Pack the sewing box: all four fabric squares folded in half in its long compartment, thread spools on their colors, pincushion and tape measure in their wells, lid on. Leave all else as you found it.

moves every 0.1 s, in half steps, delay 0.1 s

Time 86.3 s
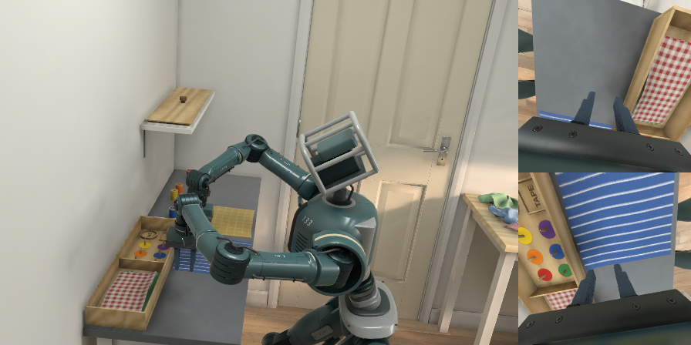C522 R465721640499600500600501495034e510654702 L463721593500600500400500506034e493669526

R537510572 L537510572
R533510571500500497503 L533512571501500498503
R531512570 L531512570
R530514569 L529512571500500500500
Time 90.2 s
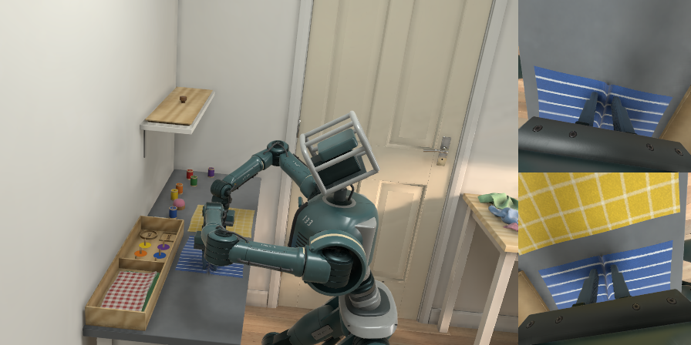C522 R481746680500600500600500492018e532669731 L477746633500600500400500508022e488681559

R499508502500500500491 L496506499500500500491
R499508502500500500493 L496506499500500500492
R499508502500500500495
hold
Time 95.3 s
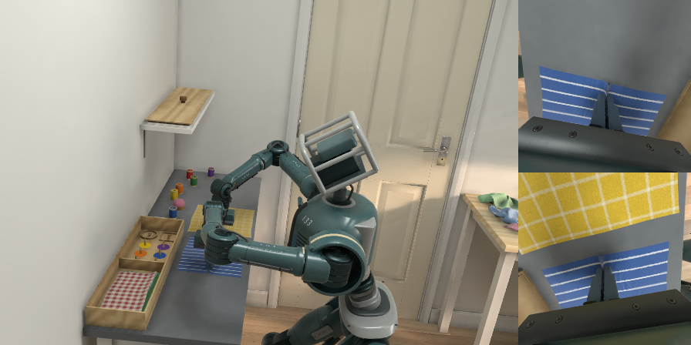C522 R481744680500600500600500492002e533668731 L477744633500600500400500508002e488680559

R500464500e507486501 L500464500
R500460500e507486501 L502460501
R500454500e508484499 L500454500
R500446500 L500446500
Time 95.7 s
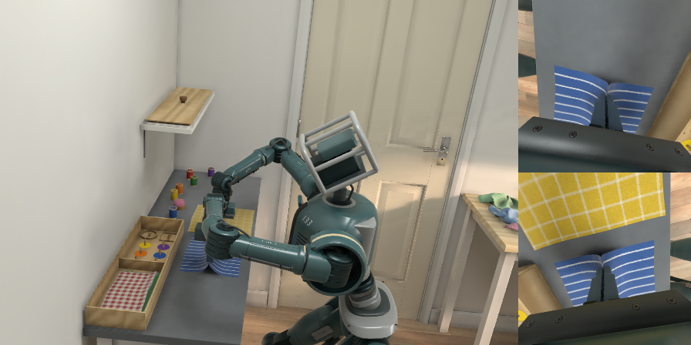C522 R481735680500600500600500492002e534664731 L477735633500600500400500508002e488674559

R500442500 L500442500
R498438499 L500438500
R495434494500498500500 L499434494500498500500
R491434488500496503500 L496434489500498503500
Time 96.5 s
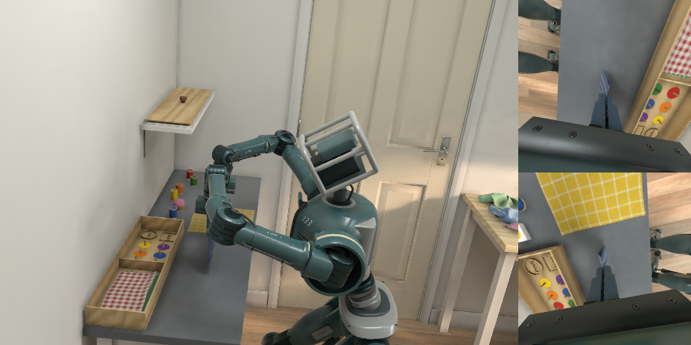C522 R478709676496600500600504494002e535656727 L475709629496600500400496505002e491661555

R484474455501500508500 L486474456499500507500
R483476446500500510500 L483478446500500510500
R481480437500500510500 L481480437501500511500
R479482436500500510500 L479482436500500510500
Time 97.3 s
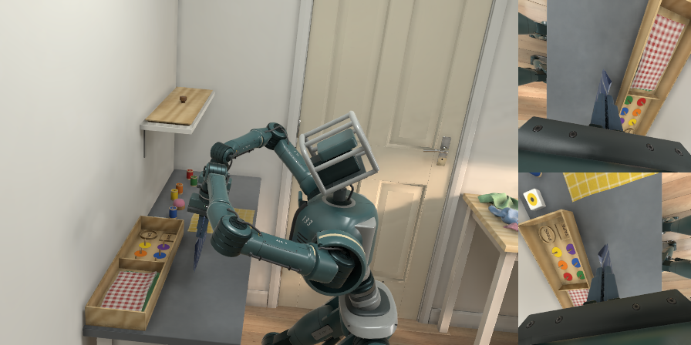C522 R470701652483598501598517495002e523646711 L468701605482598501402482505002e495659530

R476494443500500510500e477480454 L475494445500500510500
R475494445500500510500 L475496445500500510500
R473494446500500510500 L475496445501500508500e520498455
R472496445500500510500 L473494443499500507500e520502455
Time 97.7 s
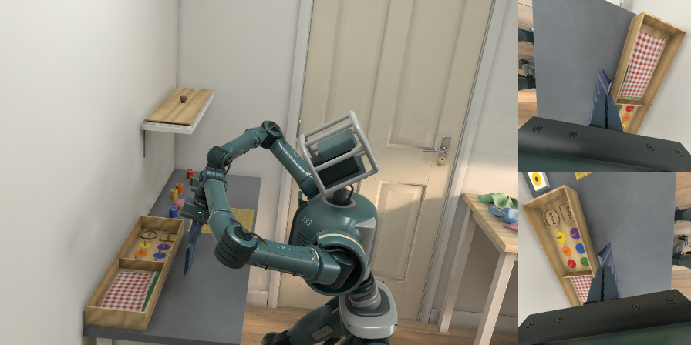C522 R465699639476597502597524495002e518642701 L463700592476597501403476506002e499659520

R472496445501500508500 L472496445501500508500e519510456
R472498445501500508500 L471498447501498508500e519510459
R472498448501500508500 L472498448499498507500
R473498453499500507500 L474496452499500507500
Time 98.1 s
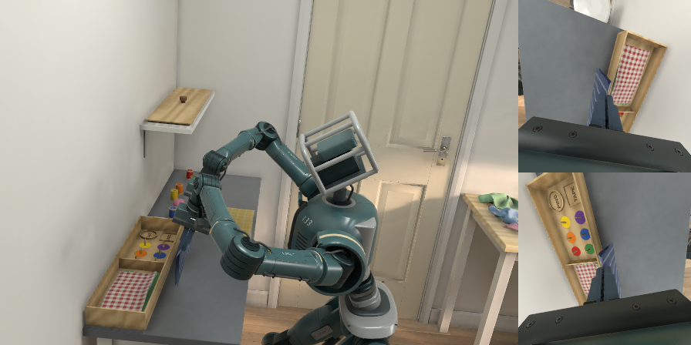C522 R459699627470595502595530495002e513641690 L457699580470595502405470505002e503661511

R475498458499500507500 L475498458499500507500
R477498462499500507500 L476500463499500507500
R482498468 L481500470501500506500
R483500474499498504500 L484500472
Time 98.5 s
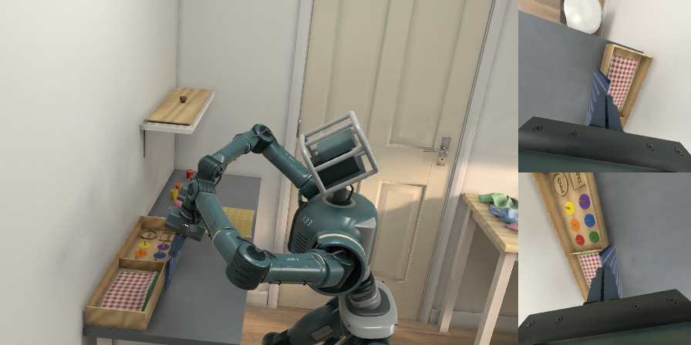C522 R454698618465594502594535495002e510641681 L451698571465594502406465505002e506663505

R486500479501498506500 L487498477500500503500
R490500484 L490498484500500503500
R493500489 L493500489500500503500
R495502494499500502500 L495500494
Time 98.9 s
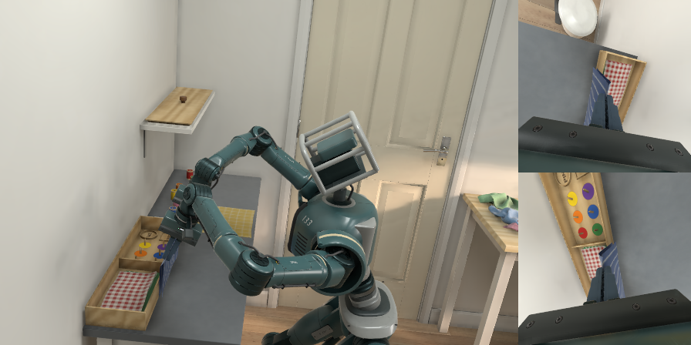C522 R451698614463593502593537496002e509642677 L449698567463593502407463505002e508664503

hold
hold
L500500500
hold
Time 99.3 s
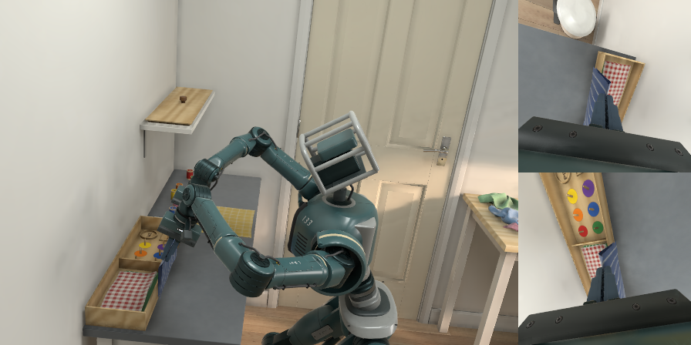C522 R451698613462593502593538495002e509642677 L448698566463593502407463505002e508665503

R500498500
hold
hold
hold
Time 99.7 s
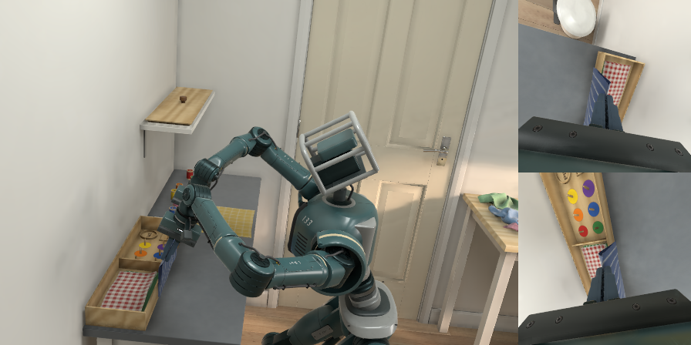C522 R451698613462593502593538495002e509642677 L448698566463593502407463505002e508665503

hold
hold
hold
R498500499 L498500499
R494500498 L494500498499500502500
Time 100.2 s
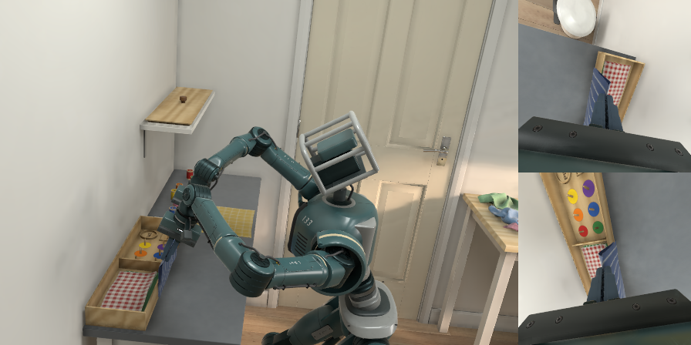C522 R451698613462593502593538495002e509642677 L448698566463593502407463505002e508665503

R490500497500502503500 L490500497500500503500
R485500496501502506500 L485500496501500506500
R478500493501500506500 L478500493501500506500
R472500493501500506500 L472500491501500506500
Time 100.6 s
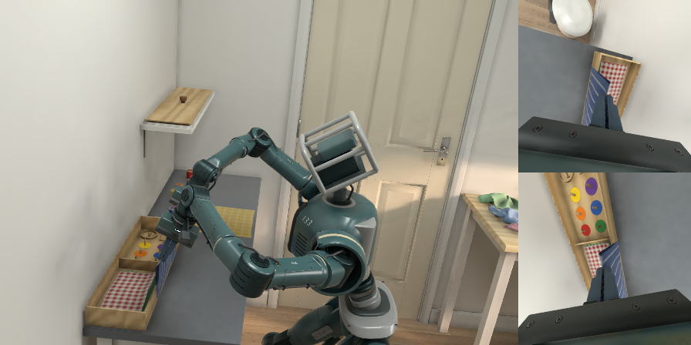C522 R448698612460592502591540495002e508642675 L445698565460592502409460505002e508665503

R466500491501500508500 L466500491501500508500
R462500490500500510500 L463500492500500510500
R459500491500500510500 L459498491500500510500
R458500492501500508500 L457498494500500510500
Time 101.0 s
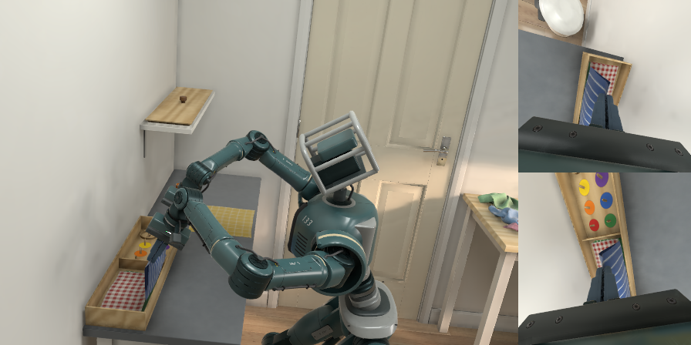C522 R439698610454589502589546495002e506644671 L437698563454589502411454505002e507666504

R457498494503500510500 L457500494500500510500
R457500497501500511500 L455500496501500508500
R454500500500500510500 L456500498501500508500
R456500501499500507500 L458500502500500510500
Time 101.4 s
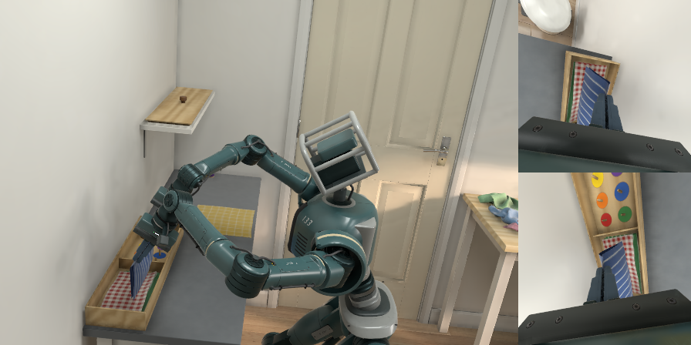C522 R430698609448585503585552495002e504647667 L427698562449586502414448505002e505667506

R455502503501500508500 L455502503501500511500
R452504503500500510500 L450502502501500508500
R449506503500500510500 L450506502501500508500e487498520
R449508506501500508500 L451506505501500508500
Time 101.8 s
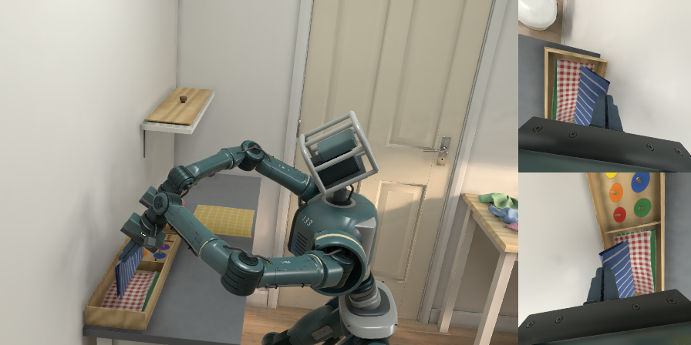C522 R419699609443582503582557495002e502652663 L417699562443582503418443504002e502668510

R452508503501500508500 L454508504501500508500
R456510504501500508500 L458512502499500507500
R465514503 L463512502501500506500
R470514502 L470514502500500503500
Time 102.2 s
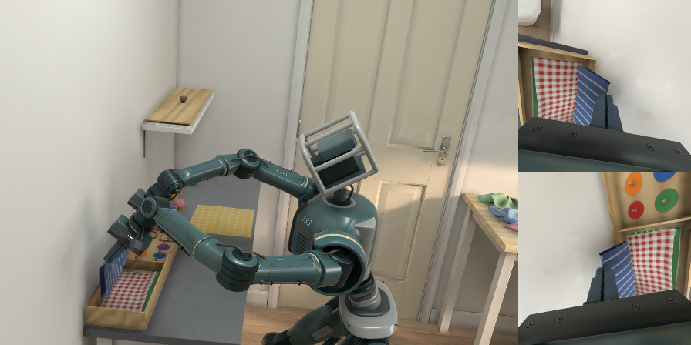C522 R410701610439579504579561496002e500658658 L407701563439579503421439504002e499670514

R477522500 L479522501
R482530501 L482530501
R486534502 L486534502
R490534503 L490534500
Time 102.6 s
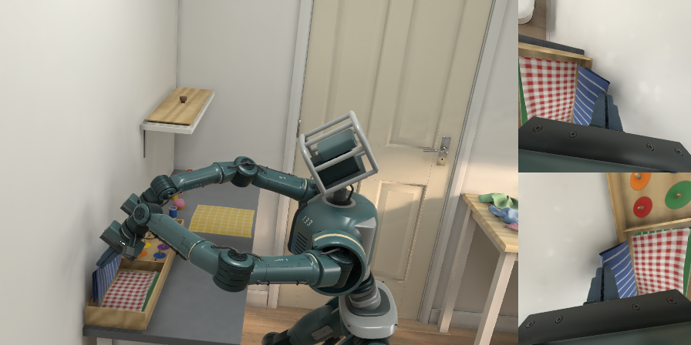C522 R406707610439579504579561496002e498663654 L403707563439579503421439504002e497672517

R494528501 L494528501
R496524499 L496524499
R497516500 L497516500
R500510500 L500510500
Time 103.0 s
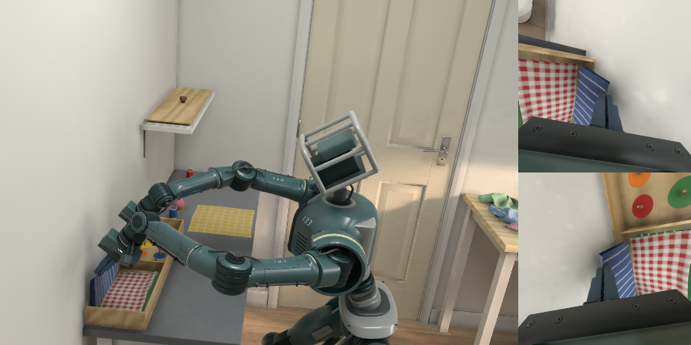C522 R404713610439579504579561496002e498666654 L402713563439579503421439504002e496675517

R500504500 L500504500
hold
hold
hold
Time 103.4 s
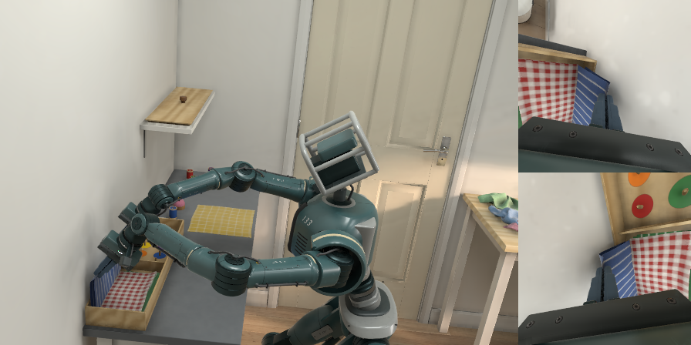C522 R404713610439579504579561496002e497666654 L402713563439579503421439504002e496675517

hold
hold
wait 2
R500502500 L500502500
R500506500 L500504500
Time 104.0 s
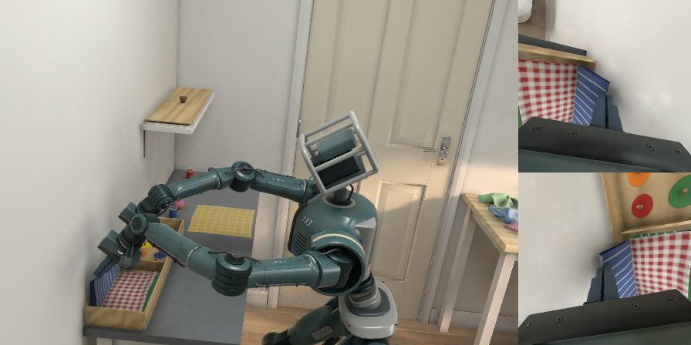C522 R404713610439579504579561496002e497666654 L402713563439579503421439504002e496675517

R500510500 L500510500
R500514500 L500514500
R500518500 L500518500
R502520501 L501520498
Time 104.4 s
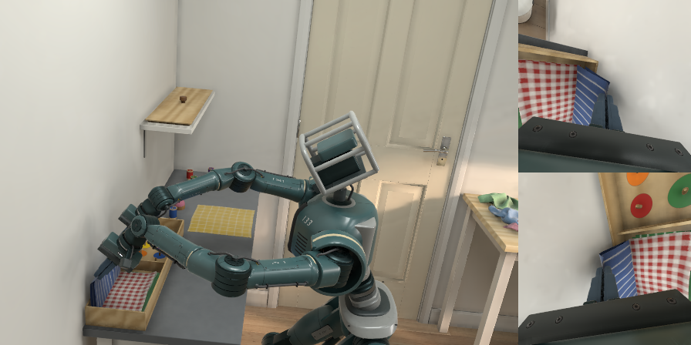C522 R404716610439579504579561496002e497667654 L402715563439579503421439504002e496676517

R507516501 L506518499
R513514500 L513514500500500497500
R521510499500500497500 L524512498499500494500
R530510498499500492500 L530512498499500494500
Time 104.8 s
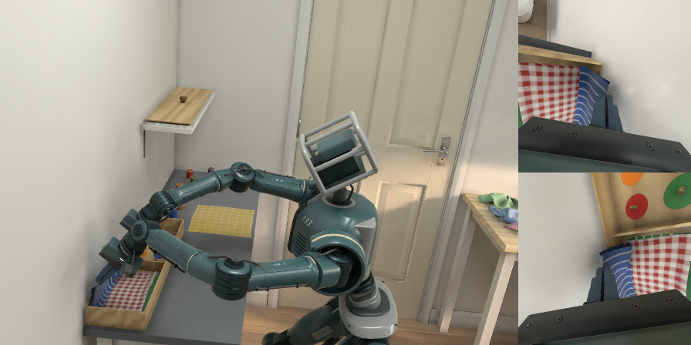C522 R407719610439579504579561496002e497666657 L404719563440580503420440504002e497677515

R531510496499500492500 L531510496499500494500
R530512498501500493500 L530512498501500493500
R526514500501500493500 L527514498501500493500
R523514500499500492500 L524516498499500492500
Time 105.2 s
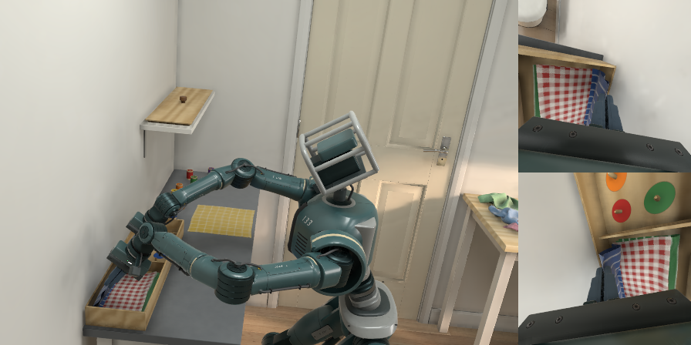C522 R413722609444583504582557496002e497665660 L411722562443582503418443504002e499678511

R521516499499500492500 L521516499499500492500
R522516497499500492500 L520516498500500490500
R522518497500500490500 L521516499500500490500
R521518499499500489500 L521516499499500489500
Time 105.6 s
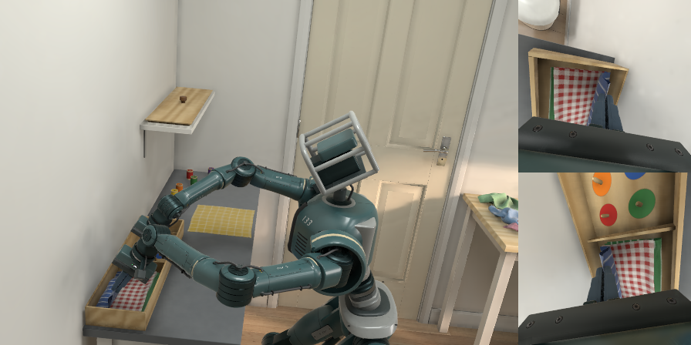C522 R418725609449586503586551495002e497665662 L415725562449586503414449504002e499679510

R520518498499500489500 L520518498499500489500
R518518499499500489500e500500497 L518518499499500489500
R517518498499500489500e500502497 L517518498499500489500
R517516498500500487500 L517518501500500487500
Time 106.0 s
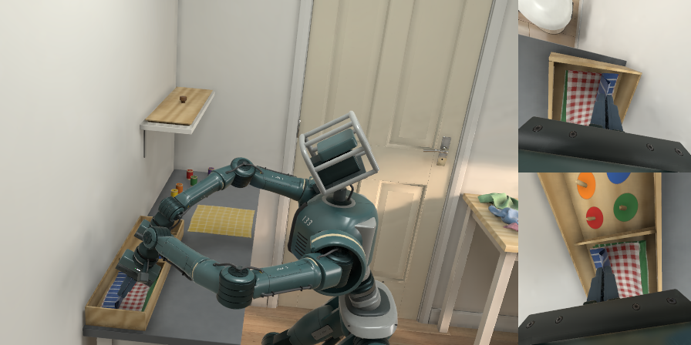C522 R422729609456590502590544495002e497665662 L420729562456590502410456505002e499679510

R517518498500500487500 L516518499500500487500
R516518499500500487500 L516518499499500489500
R516518499500500487500 L516518499499500489500
R516520499499500489500 L516518499500500487500
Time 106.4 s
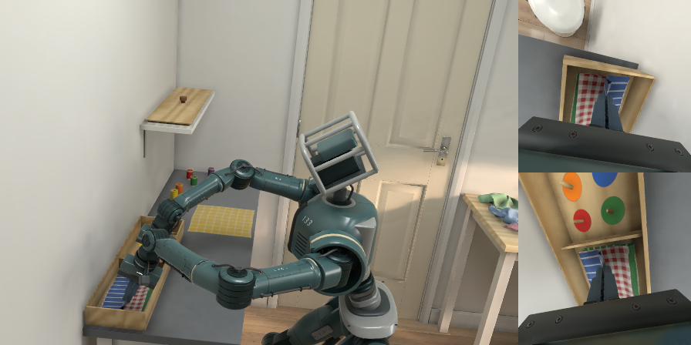C522 R426733609465594502594535495002e496668661 L423733562465594502407465505002e499680511

R516520499499500489500 L514518498500500487500
R514518498499500489500 L514518498499500489500
R512516497499500489500 L514518498499500489500
R511516499500500490500 L511516499500500490500
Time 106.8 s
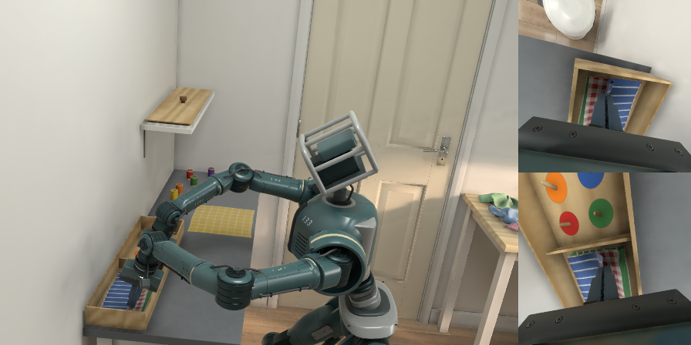C522 R429737609473596502596527495002e496671660 L427737562473596501404473505002e498681512

R510514500501500493500 L508514499499500492500
R507510501499500494500 L506510499499500494500
R504506501 L504506501
R502504501500500497500
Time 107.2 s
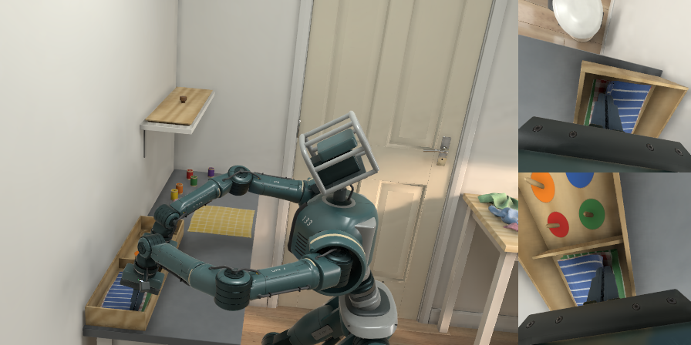C522 R431740609478598501597522494002e495673660 L428740561479598501402479505002e498682513

hold
L500500500
L500500500498500499500
hold
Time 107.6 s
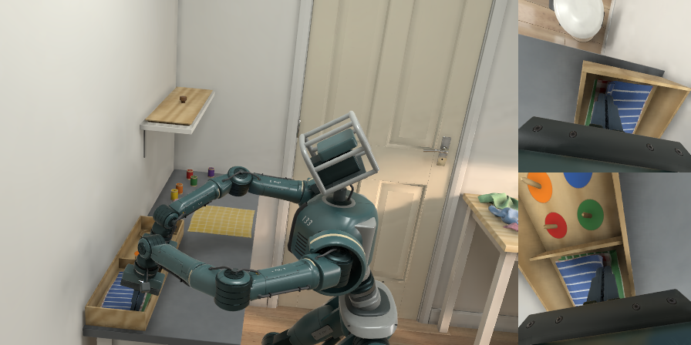C522 R431740609479598501598521495002e495673660 L429740561479598501402479505002e498682513

L500500500
R500500500500500500515 L500500500500500500515
hold
hold
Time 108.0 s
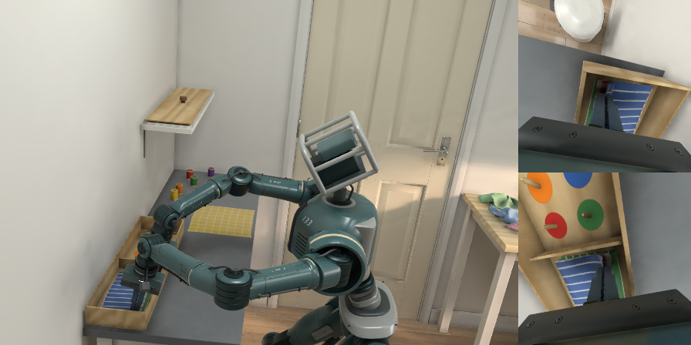C522 R431740609479598501598521495009e495673660 L429740561479598501402479505011e498682513

hold
hold
R500496500 L500496500501500498500
R501490498500500497500 L503492500
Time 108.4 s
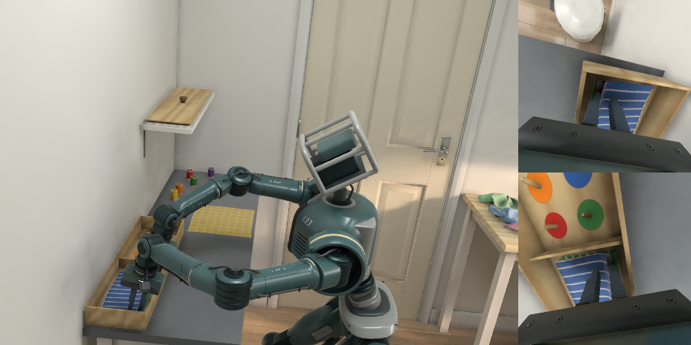C522 R431740609479598501598521495017e495673660 L429740562480598501402480505017e497682513

R503482500499500494500 L503484500501500496500
R503476500499500494500 L503476500499500494500
R503472500499500494500 L503472500498500493500
R504470498501500493500 L504470501499500492500
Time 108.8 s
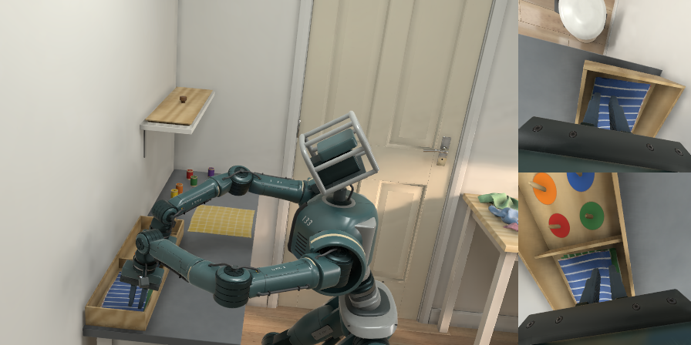C522 R432735609484599501598517494017e496671659 L429735561484599501402484505017e497680514

R506470499501500493500 L504468501501500493500
R506470499498500493500 L506470499501500493500
R506470499499500494500 L506470499499500494500
R506470499501500493500 L506470499499500494500
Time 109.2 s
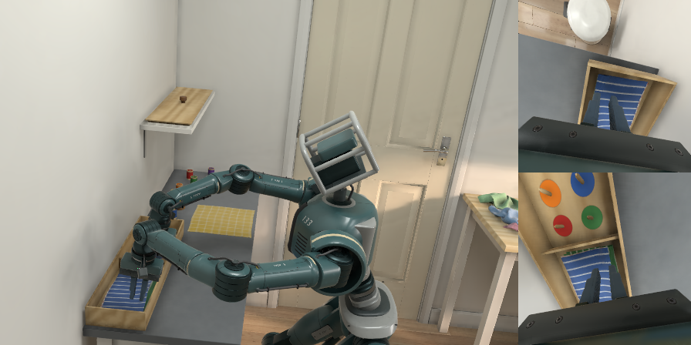C522 R433728608488599501599512494017e496669657 L430728561489599501401489505017e496677516

R508470499501500493500 L508470499499500494500
R507472501499500494500 L507474501499500494500
R506482499 L504482501499500494500
R503490500 L503490500
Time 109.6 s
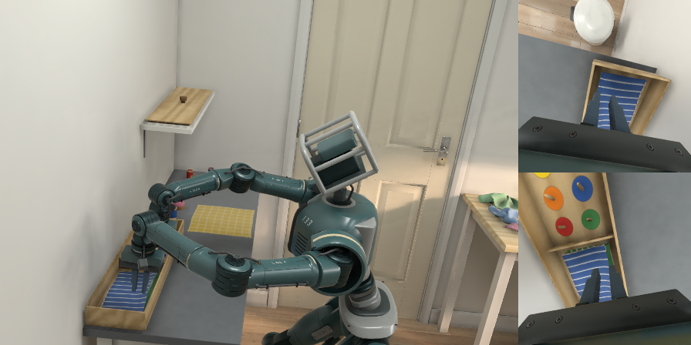C522 R434723608492600501600508494017e497668655 L432722562493600501400493505017e496675517

L501496498
R500498500
hold
hold
R503500502500500497500 L504500501
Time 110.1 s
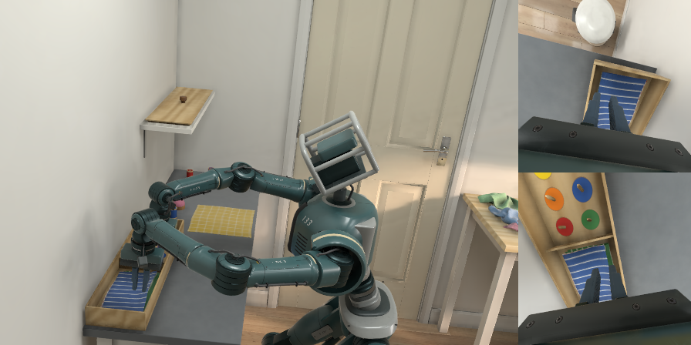C522 R434722608492600501600508494017e497667655 L432722561493600500400493505017e496675517

R511498506 L509498505
R520496510500500497500 L517496511500500497500
R526494515500500497503 L528494517499500494503
R534492521499500494500 L538492522499500494500e502490497
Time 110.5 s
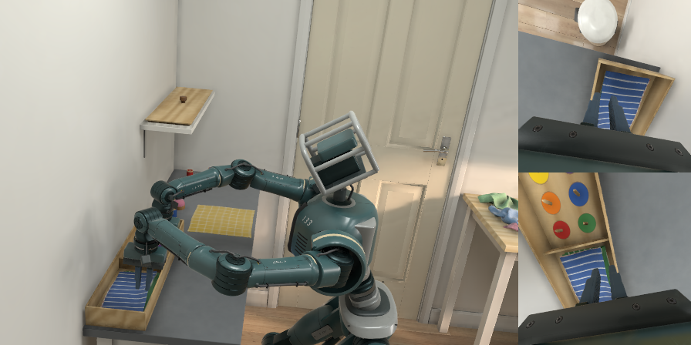C522 R438721611495600500600505494020e497665661 L436721564495600500400495505019e496674517

R545492527501500493503 L545492527499500494503e502488497
R553492536499500494500 L552492538499500494500e504488498
R555494543499500494503 L555494543499500494503
R553496549 L553498549
